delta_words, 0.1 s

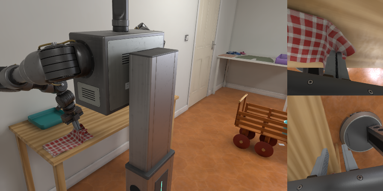R -86 529 1235, -4 100 -5, 78 0 -62, 30. L -368 620 1064, 16 96 21, 60 -27 75, 2. Base. Camera 692, 1 36 93, 100 -3 0

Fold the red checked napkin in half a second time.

R right 0 L left 11 up 9 near 13 tipaway 3 tipright 2 close 2 B500500500
